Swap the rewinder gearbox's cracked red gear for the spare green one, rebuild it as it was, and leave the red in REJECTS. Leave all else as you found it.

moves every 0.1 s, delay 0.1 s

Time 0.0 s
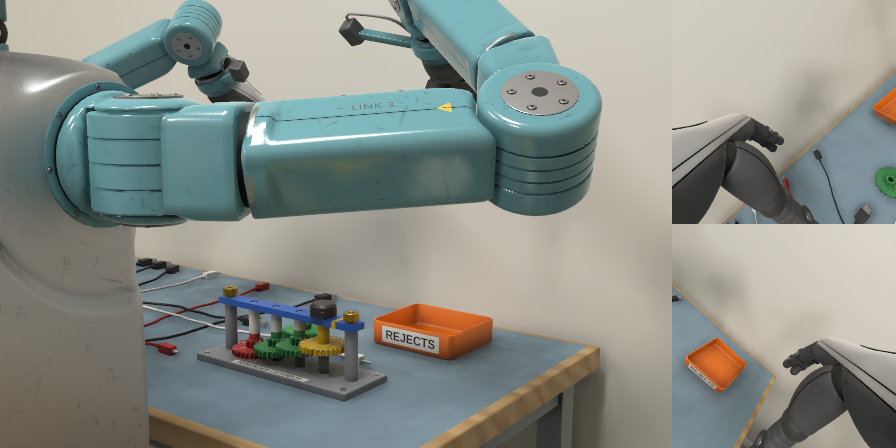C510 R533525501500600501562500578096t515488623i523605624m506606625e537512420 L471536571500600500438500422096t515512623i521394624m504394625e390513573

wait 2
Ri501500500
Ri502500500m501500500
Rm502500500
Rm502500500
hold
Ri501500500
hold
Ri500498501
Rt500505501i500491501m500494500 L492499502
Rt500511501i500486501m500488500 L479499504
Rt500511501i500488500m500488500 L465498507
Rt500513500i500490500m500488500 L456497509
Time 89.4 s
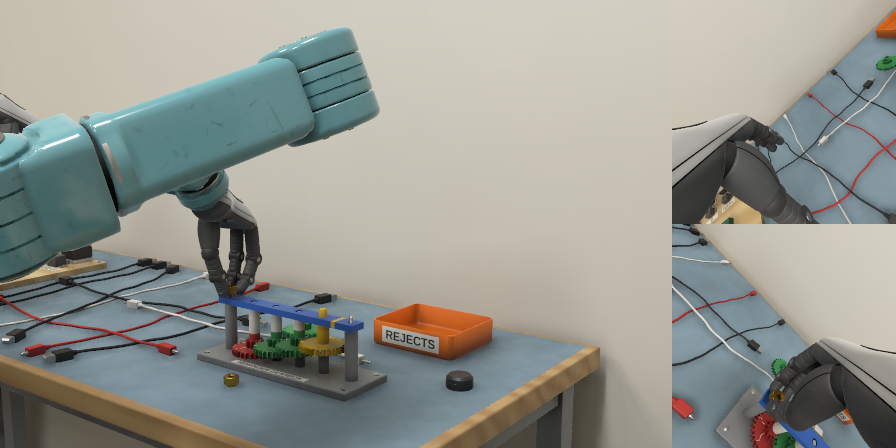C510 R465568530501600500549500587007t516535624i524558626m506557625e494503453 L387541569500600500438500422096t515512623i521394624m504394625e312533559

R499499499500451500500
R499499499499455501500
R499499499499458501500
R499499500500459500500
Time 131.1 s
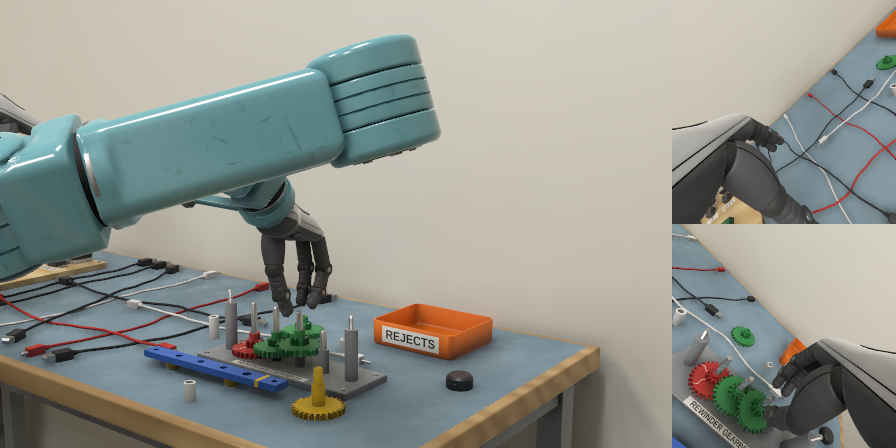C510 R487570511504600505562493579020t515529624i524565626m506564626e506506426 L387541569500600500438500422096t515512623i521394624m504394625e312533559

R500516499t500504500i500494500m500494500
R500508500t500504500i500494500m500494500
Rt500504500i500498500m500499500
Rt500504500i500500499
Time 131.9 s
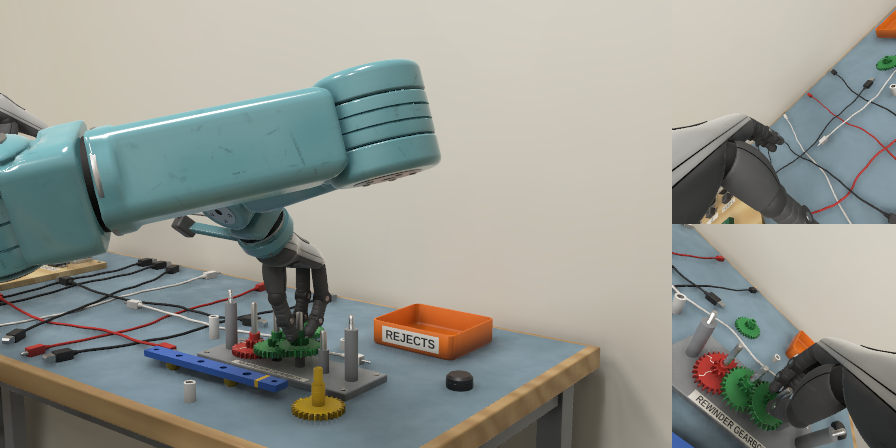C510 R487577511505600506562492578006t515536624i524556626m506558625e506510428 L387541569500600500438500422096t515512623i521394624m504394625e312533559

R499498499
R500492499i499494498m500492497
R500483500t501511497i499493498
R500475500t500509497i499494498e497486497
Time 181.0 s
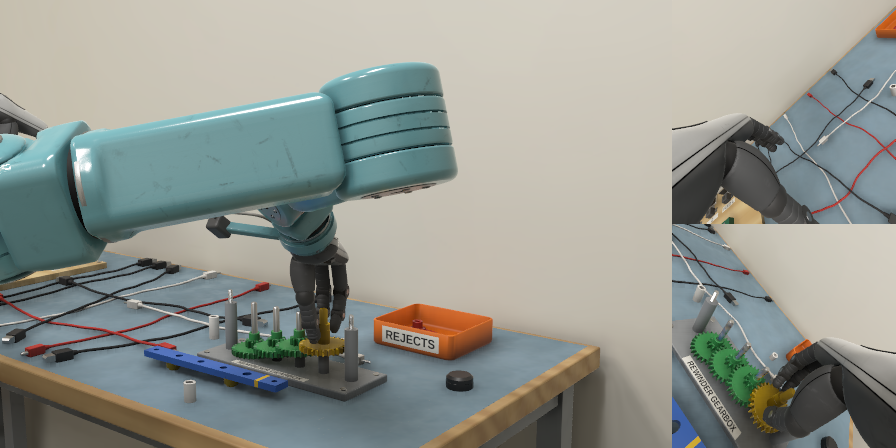C510 R494575505503600506540493591024t515527624i523567625m507567625e508511413 L387541569500600500438500422096t515512623i521394624m504394625e312533559

R500478500500499500500i500499500
R500470500
R502472507500497500500e496485502
R506482519500495500500
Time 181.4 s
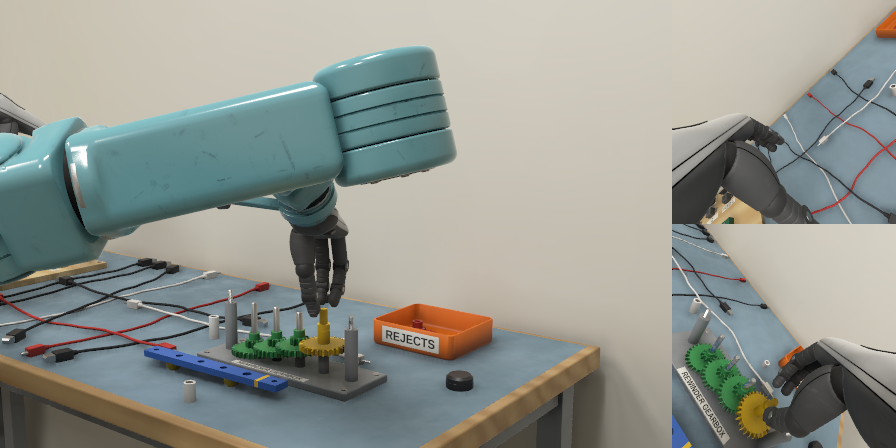C510 R494565506503600507539493592025t515527624i523566625m507567625e507508411 L387540569500600500438500422096t515512623i521394624m504394625e312533559

R509498531500493500500i500501500
R510512539500493500500
R511521542500493500500
R512524542500493500500
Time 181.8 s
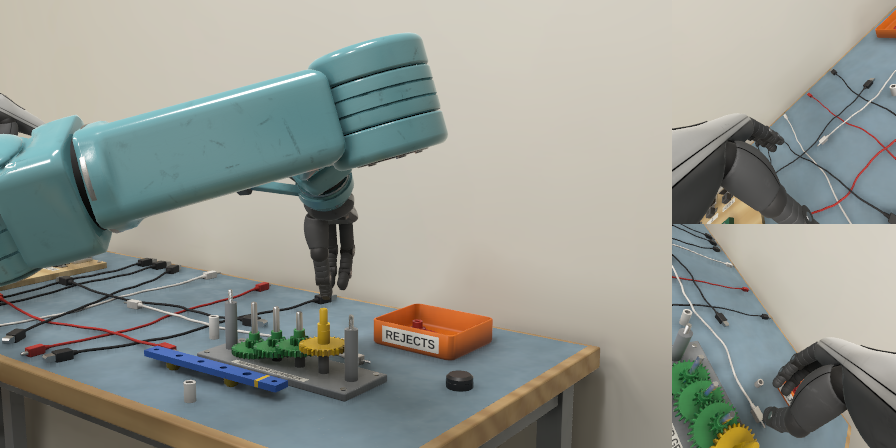C510 R498566519502600506530494595025t515527624i523567625m507567625e506505420 L387540569500600500438500422096t515512623i521394624m504394625e312533559

R511525538501493500500i500499500e495513536
R508524531501493499500e494511530
R506522521501494499500e496513521
R503520510501495500500
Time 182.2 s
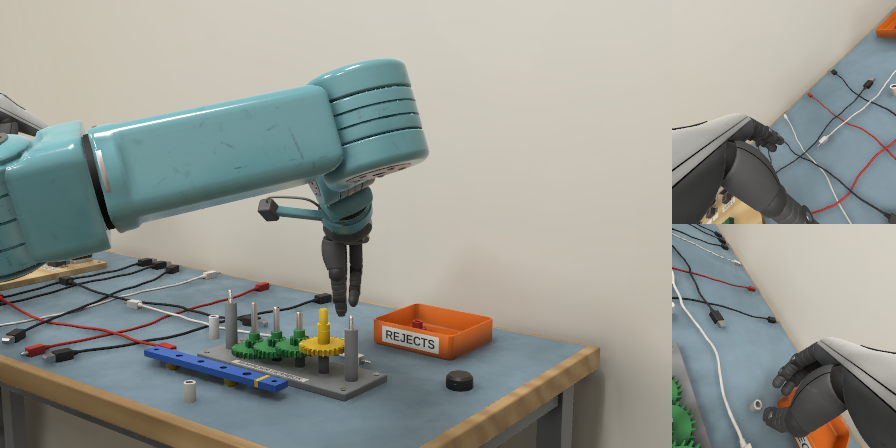C510 R502575534501600506520494598025t515527624i523566625m507567625e504510436 L387540569500600500438500422096t515512623i521394624m504394625e312533559

R502515503500497500500
hold
hold
hold
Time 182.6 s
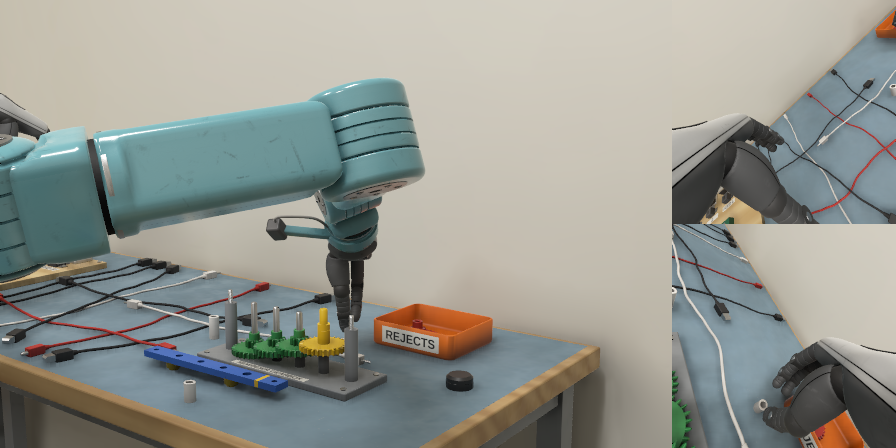C510 R503580535501600506516494598024t515527624i523566625m507567625e504514439 L387540569500600500438500422096t515512623i521394624m504394625e312533559

R500501500
hold
R499505500
R498510499t500502500i500497500m500497500
R498515499501499500500t500504500i500495500m500495500
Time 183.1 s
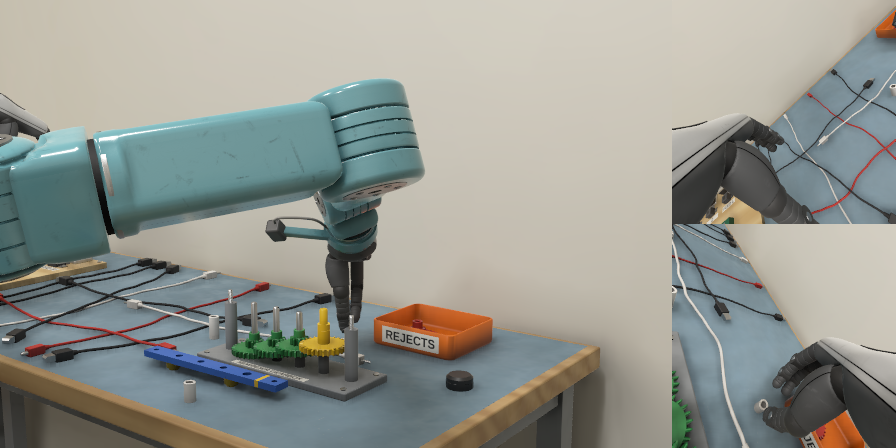C510 R503581535501600506516494598024t515527624i523566625m507567625e504515439 L387540569500600500438500422096t515512623i521394624m504394625e312533559

R499515499i500495500m500495500
R500513499500500500500t500503500i500495500m500495500
R500508500t500503500i500495500m500495500
Rt500503500i500495500m500495500
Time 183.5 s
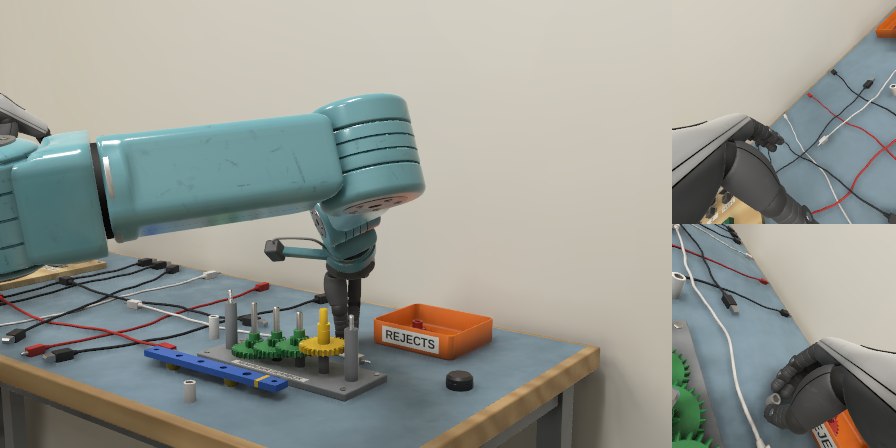C510 R502587535501600507516493599015t515531624i524561626m507561625e504518439 L387541569500600500438500422096t515512623i521394624m504394625e312533559

Rt500503501i500494500m500494500
Rt500503501i500494500m500494500
R500501500t500499500i500494500m500494500
Rt500505498i500498499m499498499
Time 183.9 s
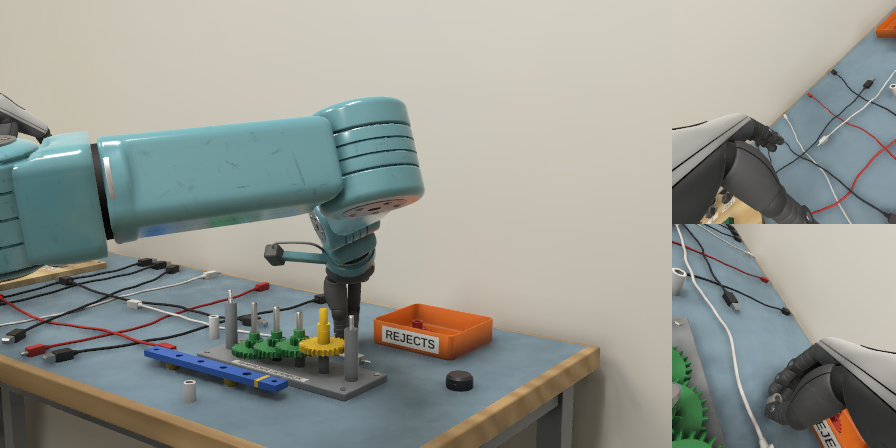C510 R502588535501600507516493599007t515533625i524555626m507555626e504518439 L387540569500600500438500422096t515512623i521394624m504394625e312533559

R500501500t501511496i499497497m499498497
Rt501516495i498495497m499497497
R500496500500502500500
R500489500500505500500i498493497m500494498
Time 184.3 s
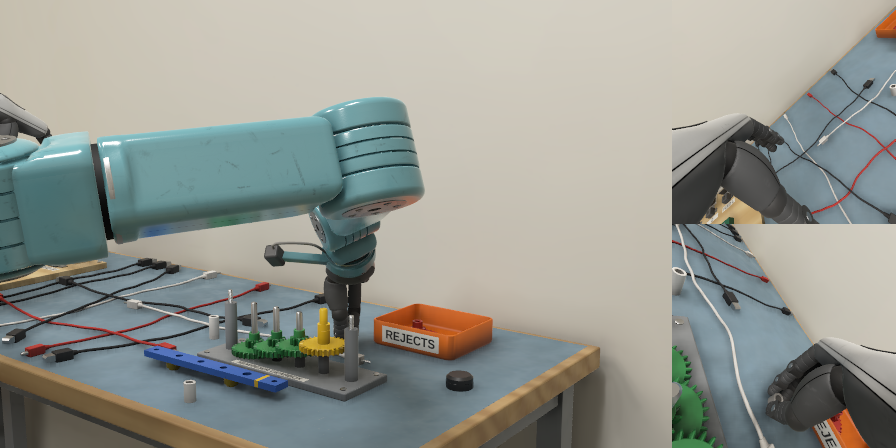C510 R502588535501600507516493599004t515535624i524554626m506554625e504518439 L387541569500600500438500422096t515512623i521394624m504394625e312533559

R497480495500508500500i498492497e500485495
R492474487500511500500
R487470478500513500500
R482470471500514500500
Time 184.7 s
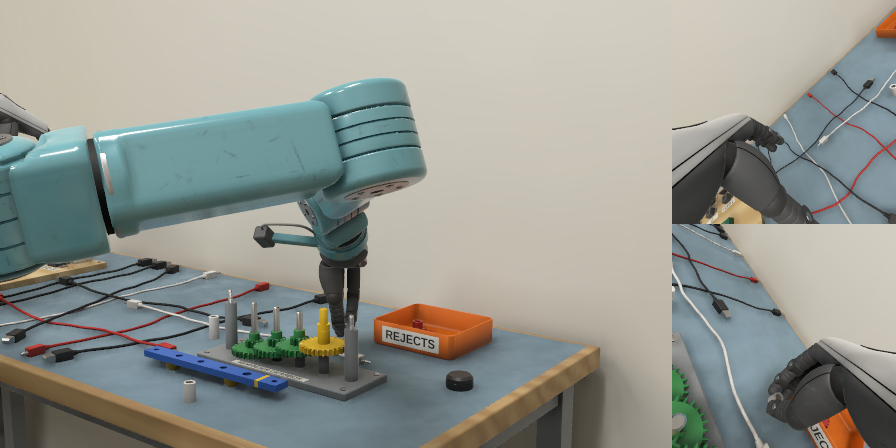C510 R501581532502600507526493596003t515536624i524554626m506554625e504513437 L387540569500600500438500422096t515512623i521394624m504394625e312533559

R480471466500514500500
R479472466500514500500e501481478
R481477469499513501500
R484485473499513501500
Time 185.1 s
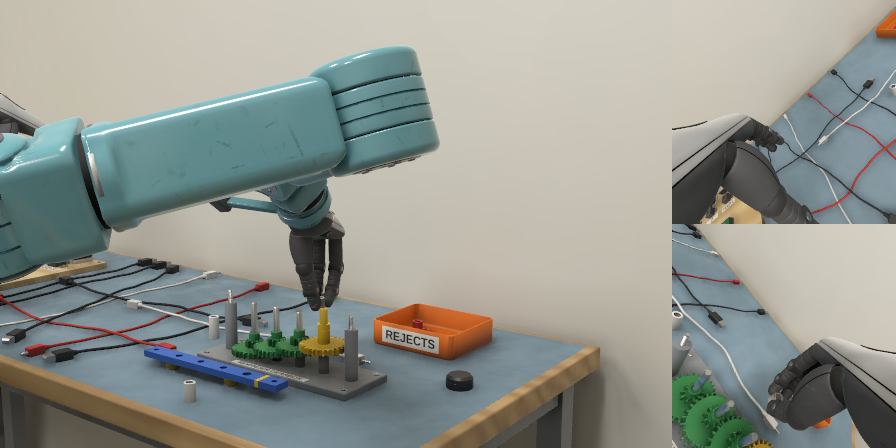C510 R493568519504600507545492589003t515536624i524554626m506554625e506506427 L387541569500600500438500422096t515512623i521394624m504394625e312533559

R488495481499513500500
R494505490499511500500
R498508498500507500500
hold
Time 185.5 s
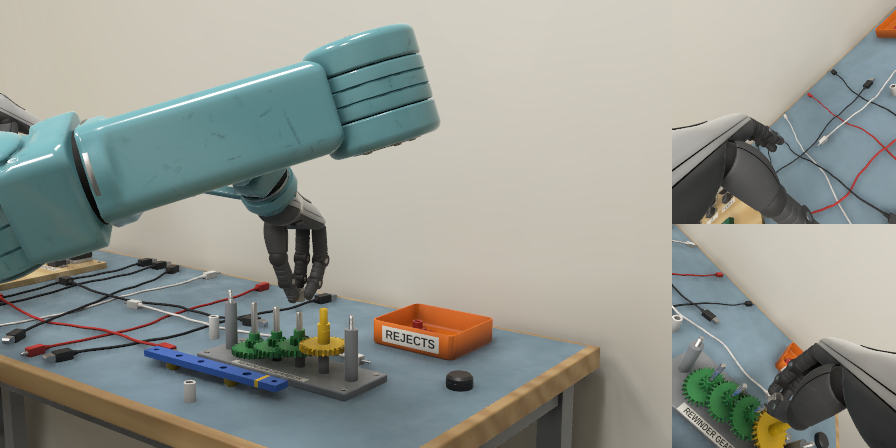C510 R488565511505600506560492579003t515536624i524554626m506554625e505504425 L387541569500600500438500422096t515512623i521394624m504394625e312533559

R500502500500501500500
hold
hold
hold
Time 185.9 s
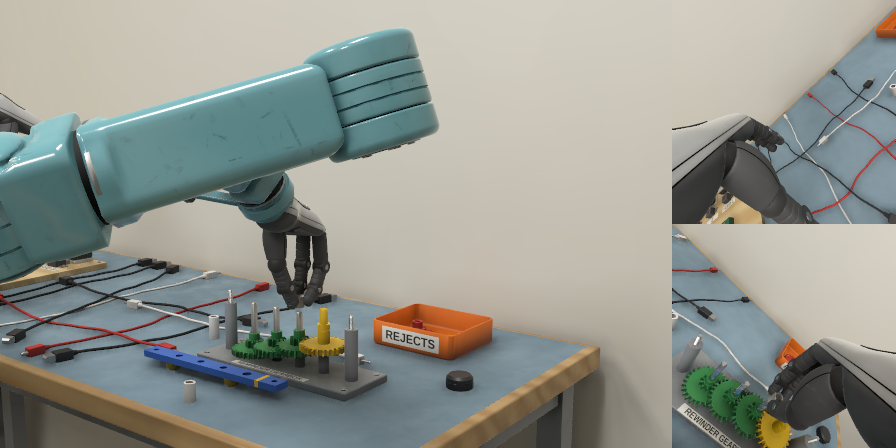C510 R488567511505600506563492577003t515536624i524554626m506554625e505504426 L387541569500600500438500422096t515512623i521394624m504394625e312533559

hold
R500501500499500500500
R500503500
R501505501
R500506500500500501500
R500508500
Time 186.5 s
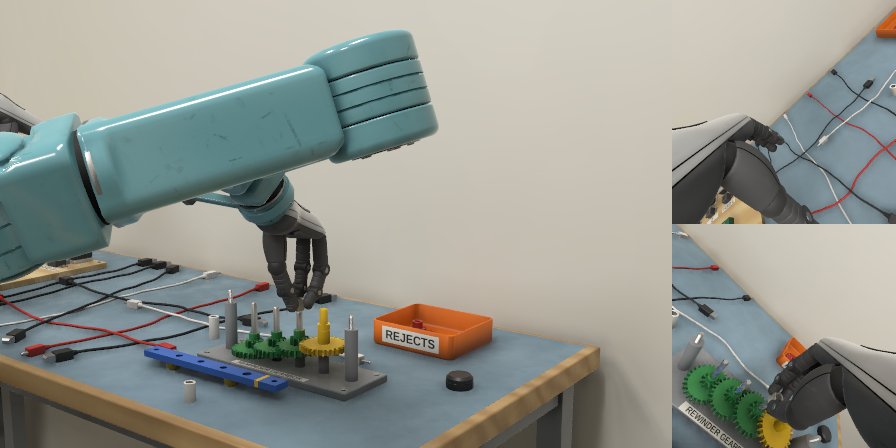C510 R488568511505600505563493578003t515536624i524554626m506554625e505505427 L387541569500600500438500422096t515512623i521394624m504394625e312533559

R500509500
R500510500
R500509500e500501502
R500508500
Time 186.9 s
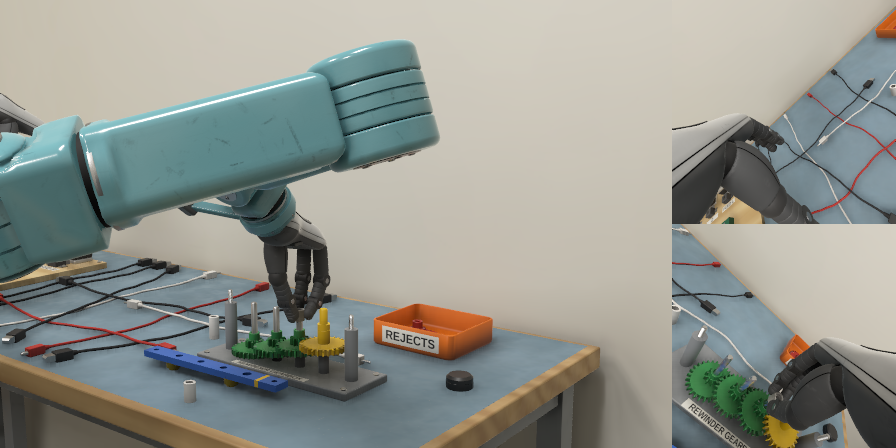C510 R488572511504600505563494578003t515536624i524554626m506554625e506507427 L387541569500600500438500422096t515512623i521394624m504394625e312533559

R500505500t501509498i498493498m500496498
Rt500503499i499498499m500499499
R500500500500499500500t500499500i500501500m500501500
Rt500499500m500502500
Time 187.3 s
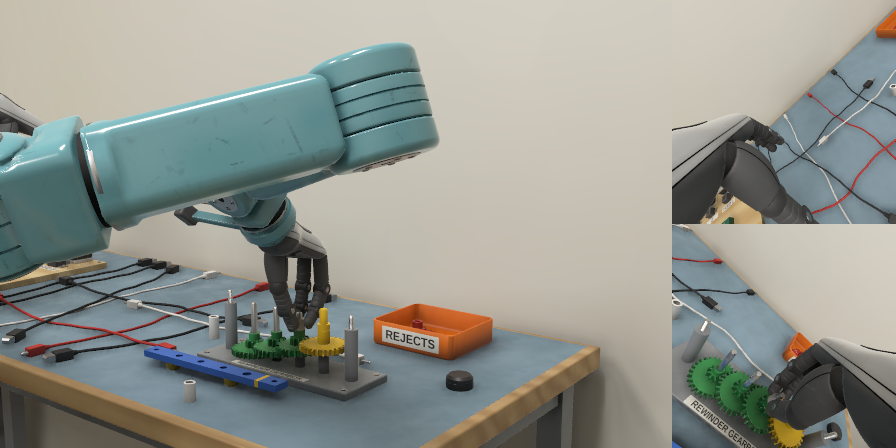C510 R488574511504600505563493578004t515535624i524554626m507554625e506507428 L387541569500600500438500422096t515512623i521394624m504394625e312533559

Rt500499500i500502500m500502500
Rt500498500i500502500m500502500
Rt500494500i500507500m500507500
Rt500491500i500511499m500511500
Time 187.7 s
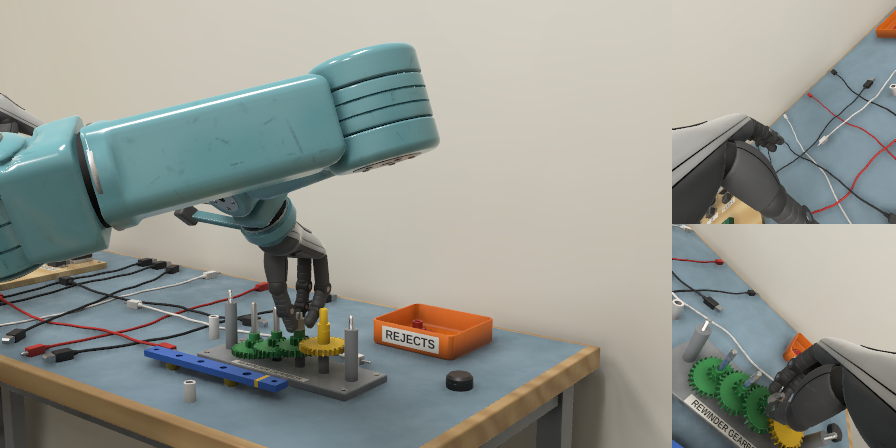C510 R488574511504600505562493578009t515533624i524557626m507557625e506507428 L387541569500600500438500422096t515512623i521394624m504394625e312533559

Rt500494500i500508499m500508500
Rt500499500
R500499500
R500492500
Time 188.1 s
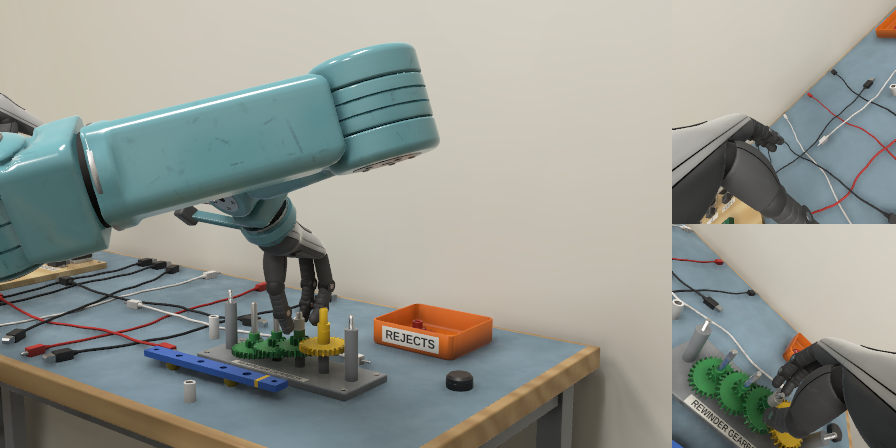C510 R488574511504600505562493578025t515526624i524566625m507566625e506507428 L387541569500600500438500422096t515512623i521394624m504394625e312533559

R500483500500501500500
R498475499500506500500
R495474496500512500500
R483485488500516500500e492485513
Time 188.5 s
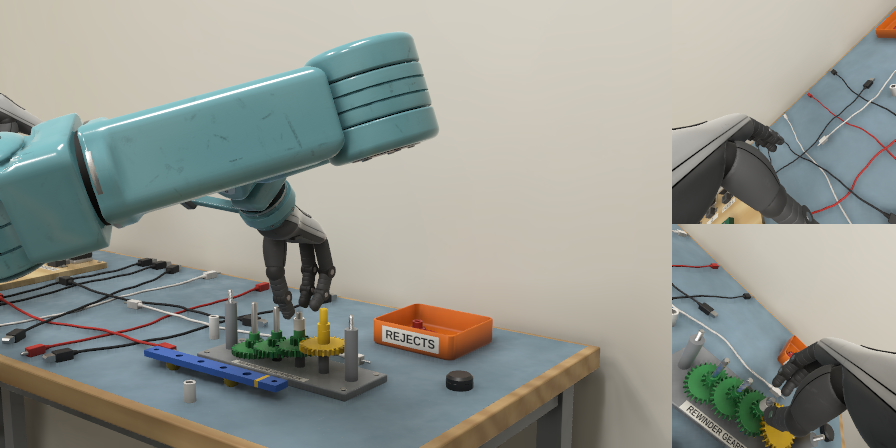C510 R488568511504600505565493576024t515527624i524566625m507566625e505504427 L387540569500600500438500422096t515512623i521394624m504394625e312533559

R470499479500519500500e490488522
R463510473499520500500e488492530
R461514472499521500500e486497537
R460517472499521500500e483502543
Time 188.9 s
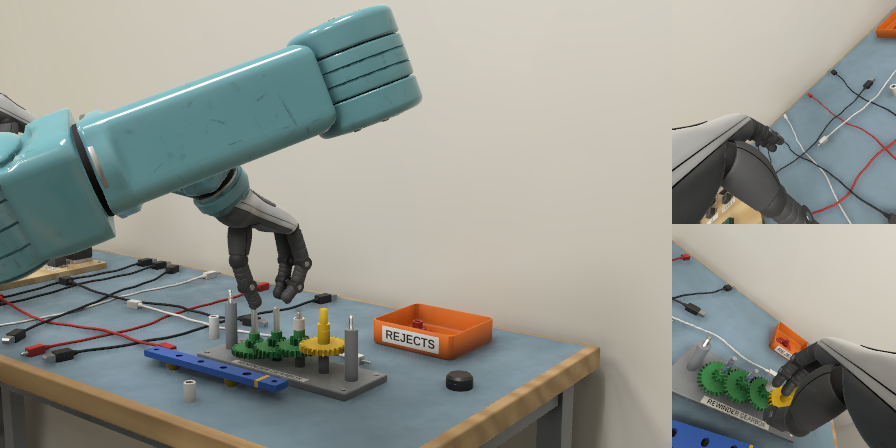C510 R477565503505600504582493557024t515527624i524566625m507566625e501499435 L387540569500600500438500422096t515512623i521394624m504394625e312533559

R462518473500521500500e481503543
R467518476500520500500e476497541
R474519481499520501500e474498537
R485519490499518501500e479500529
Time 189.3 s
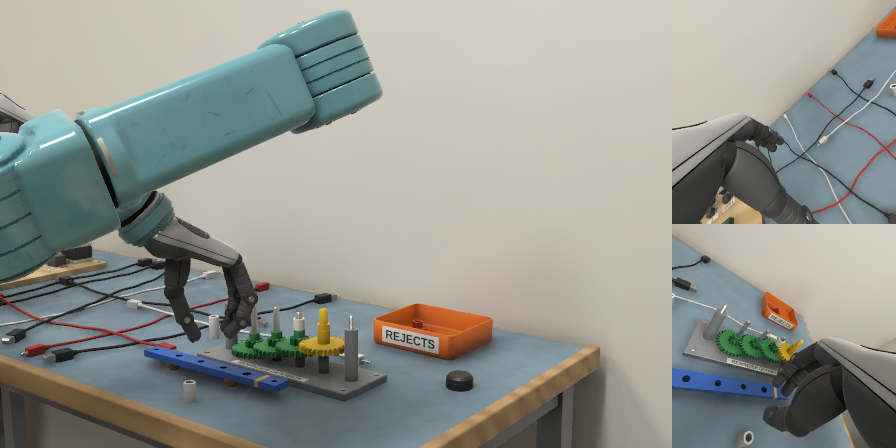C510 R462572492507600503595493530024t515527624i524566625m507566625e493499452 L387540569500600500438500422096t515512623i521394624m504394625e312533559

R494518496499514500500e483499520
R498511498500508500500e489498511
hold
R500500500
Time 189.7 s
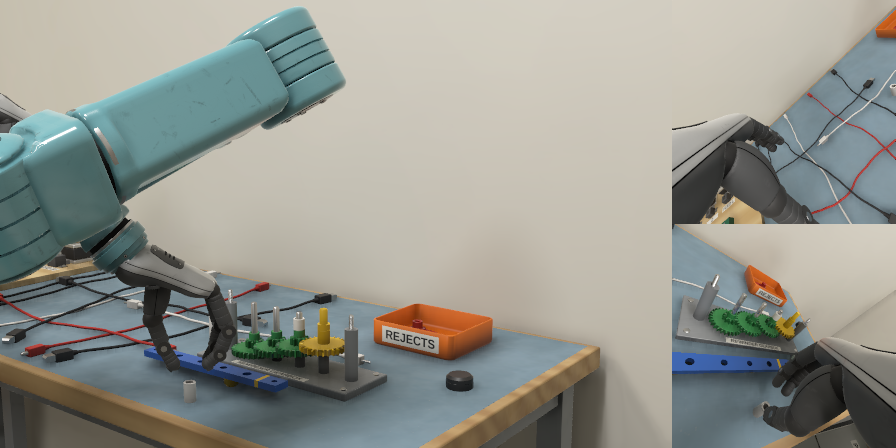C510 R458579489507600501599493511024t515527624i524566625m507566625e486499462 L387541569500600500438500422096t515512623i521394624m504394625e312533559

hold
hold
R499505500
R499511499t500503500i500498500m500497500
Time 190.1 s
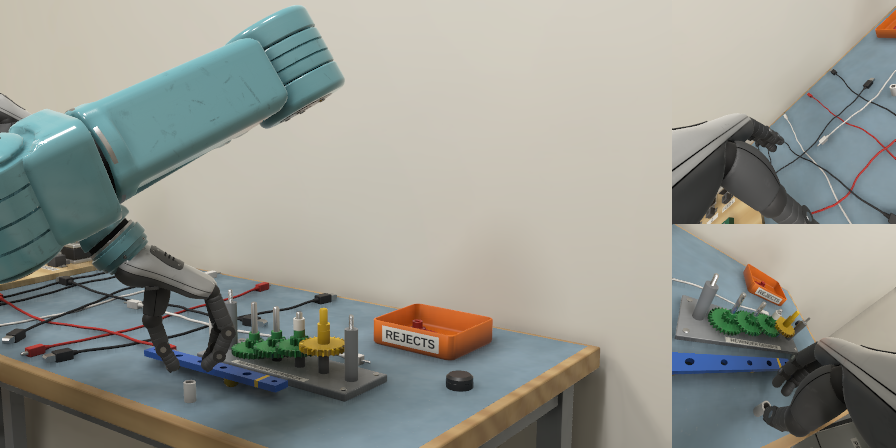C510 R458579489507600501599493510024t515527624i524566625m507566625e486499461 L387541569500600500438500422096t515512623i521394624m504394625e312533559

R499515499t500505500i500496500m500495500
R499515500t500505500m500495500
R500512500t500504500i500496500m500494500
R500508500t500504500i500496500m500494500
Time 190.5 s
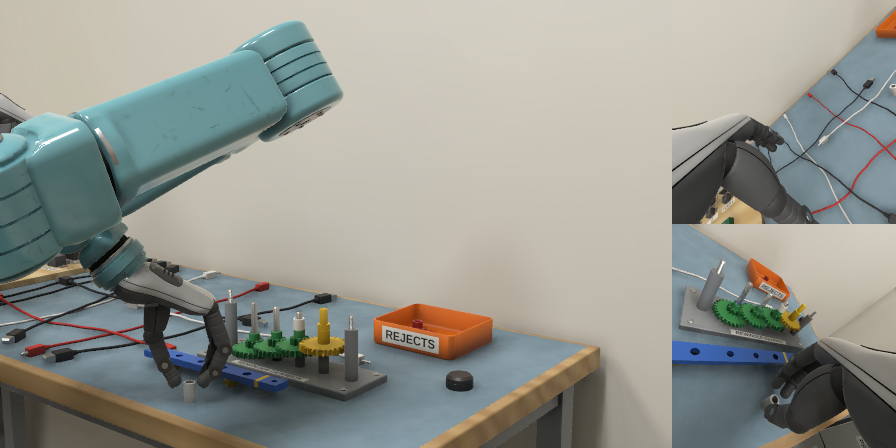C510 R457584489507600501599493510016t515531624i524563625m507562626e486502464 L387541569500600500438500422096t515512623i521394624m504394625e312533559

Rt500504500i500496500m500494500
Rt500504500i499495500m500494500
R500500500t500504500i499495500m500494499
Rt500501500i499500500m500498499
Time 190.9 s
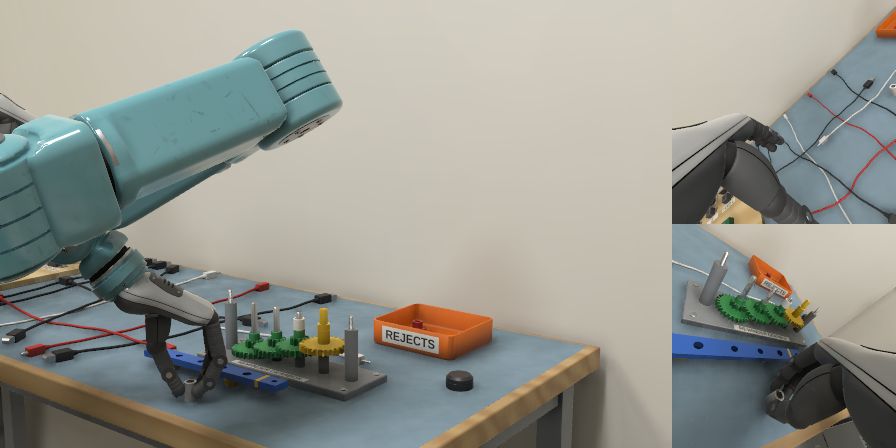C510 R457586489507600501599493510007t515535625i524559625m507556626e486504464 L387541569500600500438500422096t515512623i521394624m504394625e312533559

Rt500506498i499499499m499498498
Rt501512496i499497498m499496497
Rt501514495i499494498m499494497
R501495500500497500500
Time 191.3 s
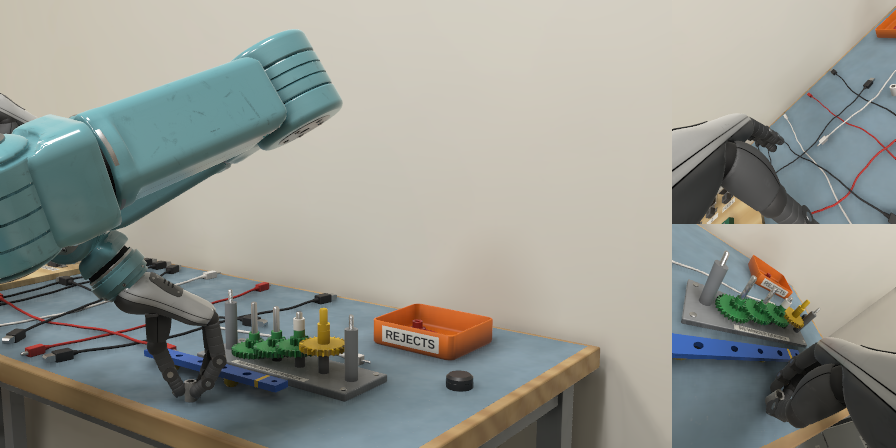C510 R457586489507600501599493510005t516536624i523559625m506554625e486504464 L387541569500600500438500422096t515512623i521394624m504394625e312533559

R501487501500493500500i499493498
R506479507500488500500i498491497m500498500
R513473517500483500500t500505498i499492497m501502501
R522471527500480500500
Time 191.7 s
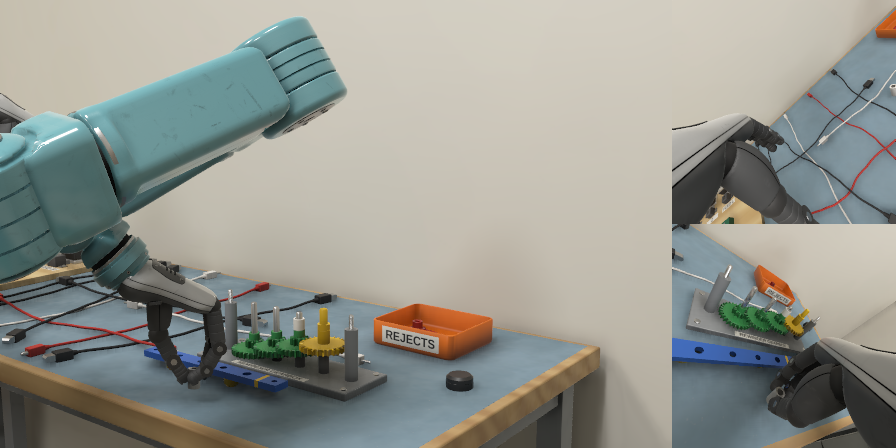C510 R458582490507600501598493520001t515539623i524560626m506550623e487500461 L387541569500600500438500422096t515512623i521394624m504394625e312533559

R528472535500479500500e516482464
R531473538500479500500t500506498i498493498e514487466
R532473538500480499500t501508498m500500501e512493471
R530477535501480499500t501509497i498492497e511497475
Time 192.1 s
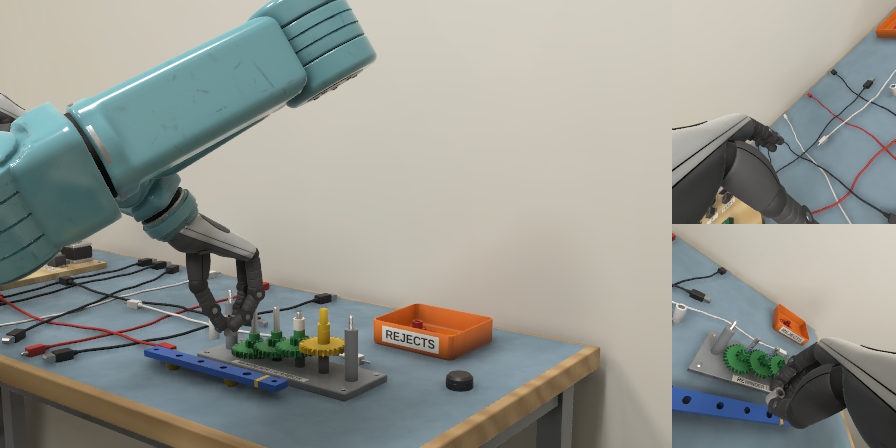C510 R469570503506600503588494547002t515538623i525559625m506551624e494493447 L387541569500600500438500422096t515512623i521394624m504394625e312533559

R525484531501479500500t501510497i498490497m500499500
R518494522501480500500
R509506511500483500500
R503510504500488500500
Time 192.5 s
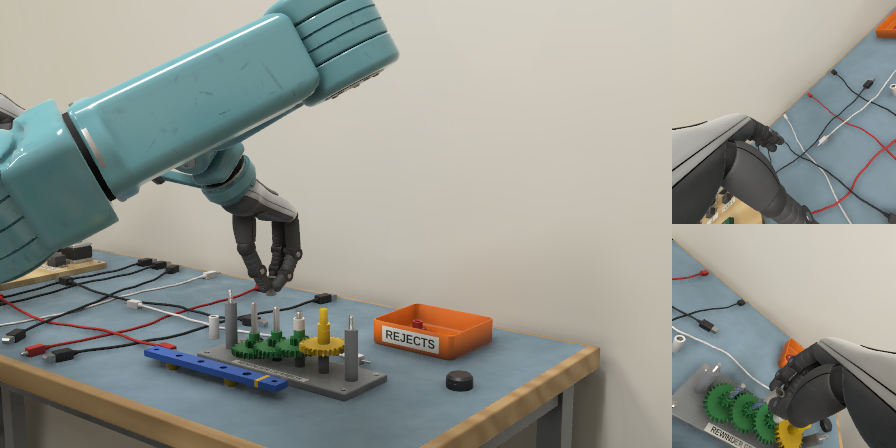C510 R479563516505600505571493570001t515539623i525559626m506551624e498493438 L387541569500600500438500422096t515512623i521394624m504394625e312533559

hold
hold
hold
R500501498
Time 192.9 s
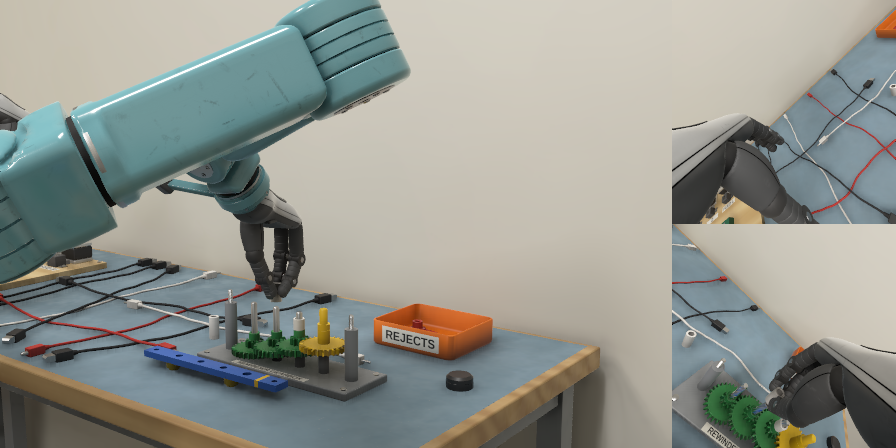C510 R480565517504600505563493577001t515539623i525559626m506550624e500495436 L387541569500600500438500422096t515512623i521394624m504394625e312533559

R500501497
R500502498
R500503499i497490496m500501500
R500505500
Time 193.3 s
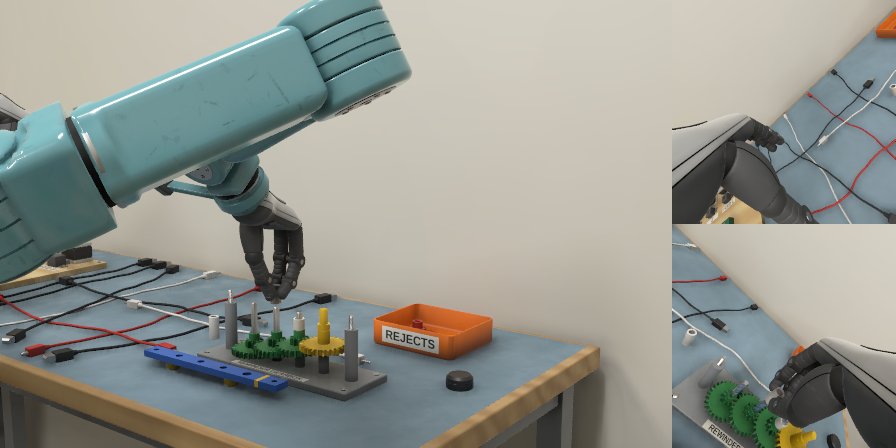C510 R480566516504600505563493577001t515539623i525559626m506551624e500496436 L387540569500600500438500422096t515512623i521394624m504394625e312533559

R500506500
R500508500t502506498i497492497m500502501
R500510499
R500513499
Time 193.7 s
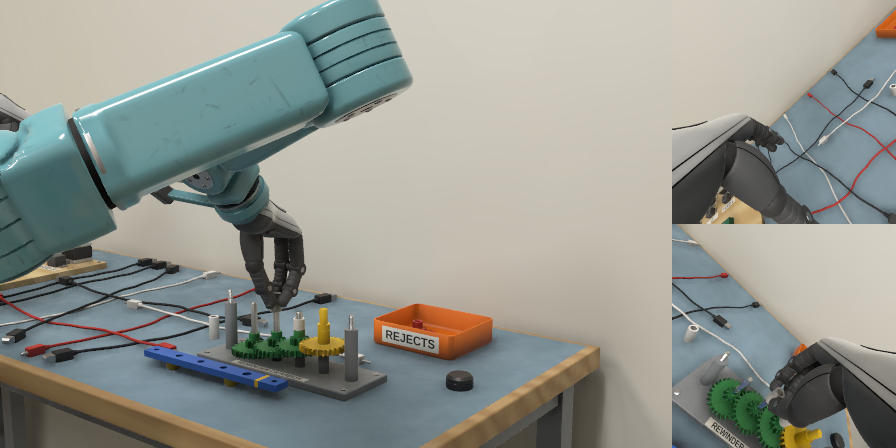C510 R480569516504600505563494577001t515539623i524559626m506551624e500497436 L387541569500600500438500422096t515512623i521394624m504394625e312533559

R500515499t501506498e501504503
R500513500
R500508500t501504499i499493498
R500504500500499500500t500501499i500498499m500501500
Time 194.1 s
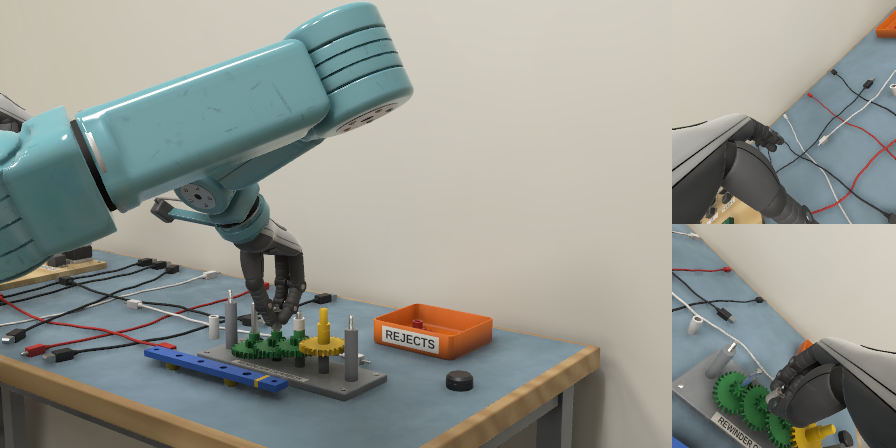C510 R480574516504600505563493577002t515539623i524560626m506551624e500499438 L387541569500600500438500422096t515512623i521394624m504394625e312533559

Rt500499500i500501500
Rt500499500i499502500m500502500
Rt500498500i499502500m500503500
Rt500497500i500502500m500504501
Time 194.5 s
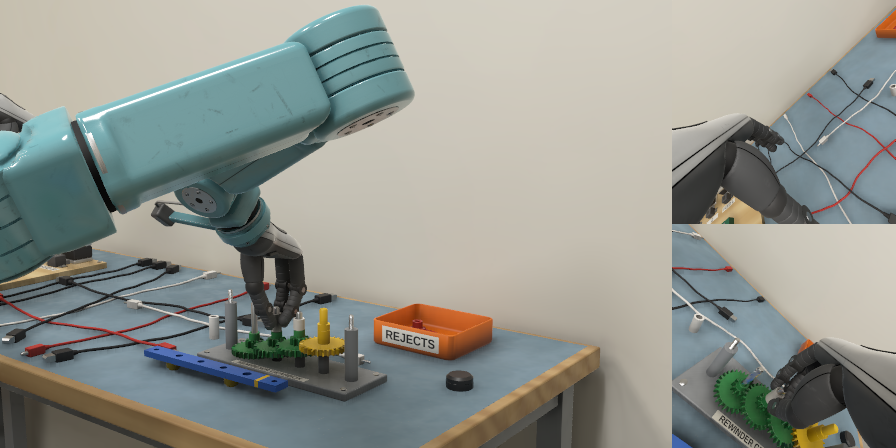C510 R480575516504600505563493578005t515537624i524562626m506552624e501500438 L387540569500600500438500422096t515512623i521394624m504394625e312533559

R500500500t500494500i500505500m500509501
Rt500493501i500506500m500515501
Rt500494501i500503500
Rt500496500m501506500
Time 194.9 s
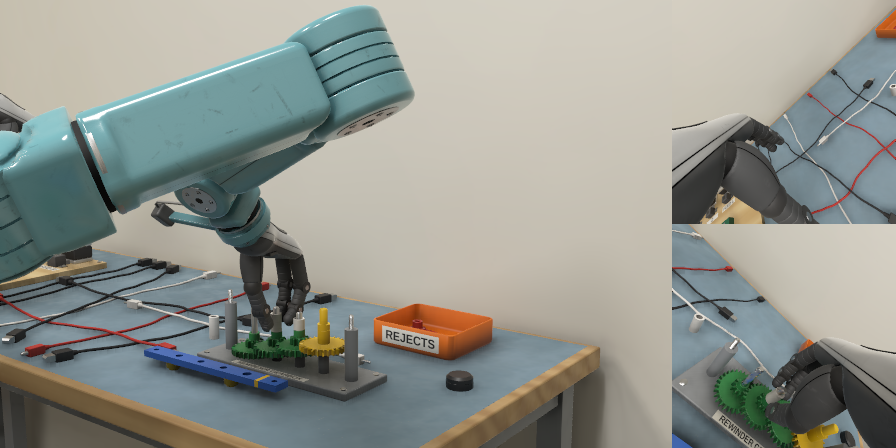C510 R480575516504600505562493578020t515531624i524567626m506564625e501500438 L387541569500600500438500422096t515512623i521394624m504394625e312533559

R500497500i500499499
R500489500t500498500m500499500
R500478500m500499500
R499468502
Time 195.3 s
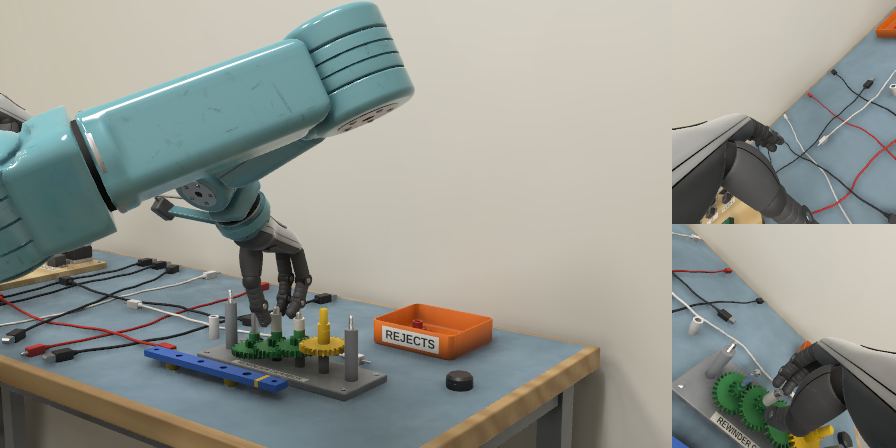C510 R480572516504600505562493578024t515528624i524567625m506567625e501499437 L387541569500600500438500422096t515512623i521394624m504394625e312533559

R495467507
R485476522e485484519
R475490536e478490539
R469503543e475498547
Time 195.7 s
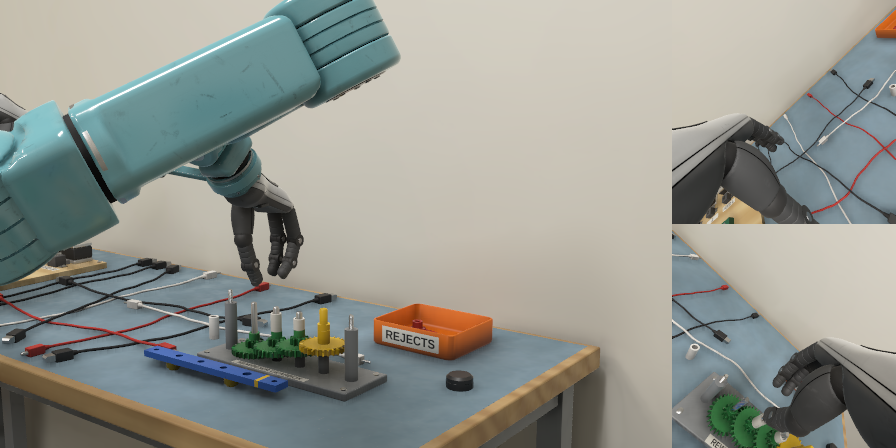C510 R476561522504600505562494578024t515527624i524567625m506567625e497493439 L387540569500600500438500422096t515512623i521394624m504394625e312533559

R468511544
R468515544
R470518541
R476523533
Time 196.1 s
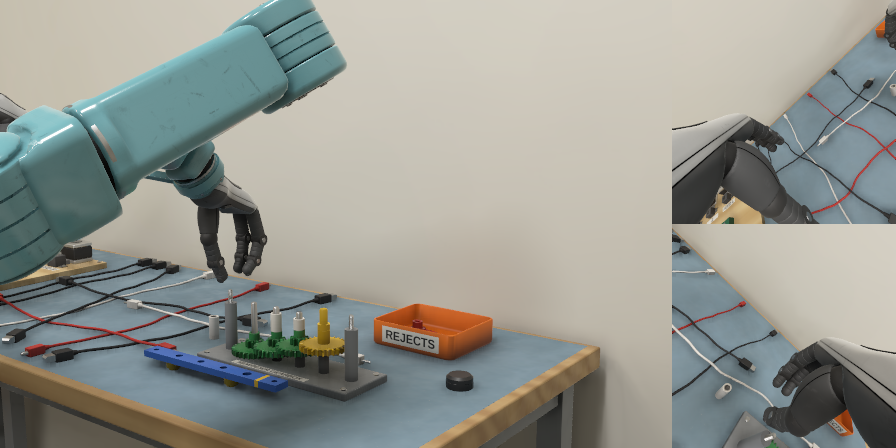C510 R463565541504600504563494578024t515527624i524567625m506567625e486495459 L387541569500600500438500422096t515512623i521394624m504394625e312533559

R484527522e482518525
R492526511e489513515
R497520504
R500511501
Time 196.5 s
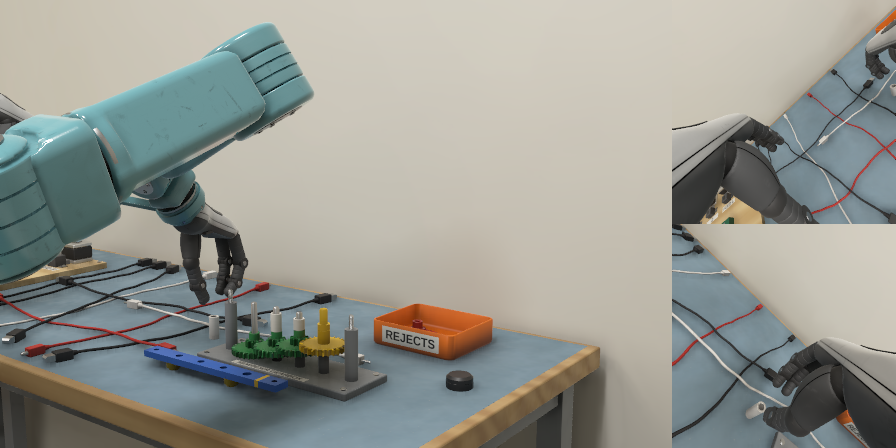C510 R457575549504600505563494578024t515527624i524567625m506567625e479502470 L387541569500600500438500422096t515512623i521394624m504394625e312533559

hold
hold
hold
R499508499
R498517498t500503500i500499500m500498500
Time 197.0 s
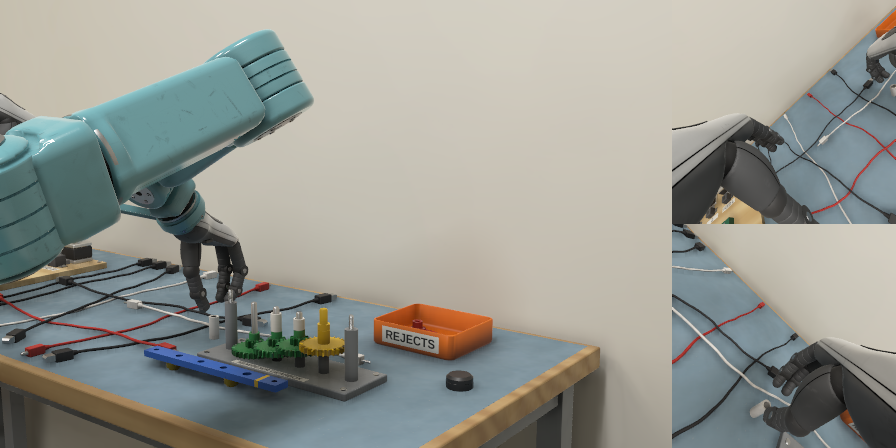C510 R457577549504600505563493578024t515527624i524567625m506567625e479504471 L387540569500600500438500422096t515512623i521394624m504394625e312533559

R498519498500501500500t500505500i500497500m500496500
R499515499m500496500e501513503
R500508500t500504500i500497500m500496500
Rt500504500i500497500m500496500
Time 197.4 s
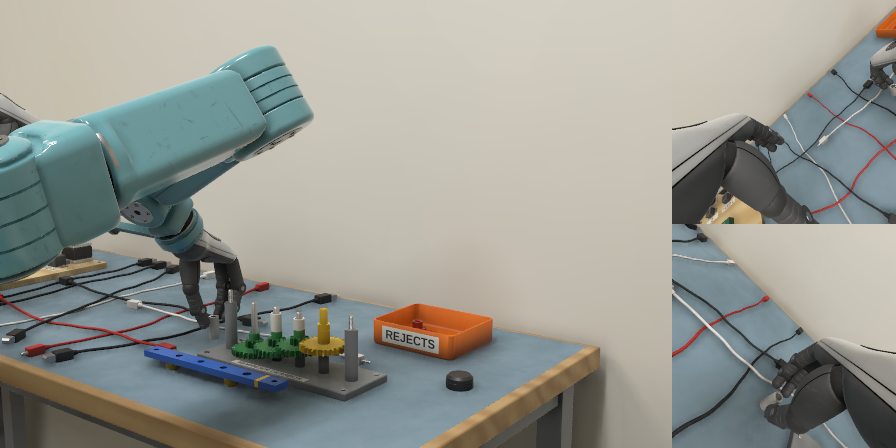C510 R456584548504600505563493577018t515531624i524564625m506563625e479508472 L387540569500600500438500422096t515512623i521394624m504394625e312533559

Rt500504500i500497500m500496500
Rt500504500i500496500m500496500
Rt500504500i500496500m500496500
Rt500504500i500496500m500495500
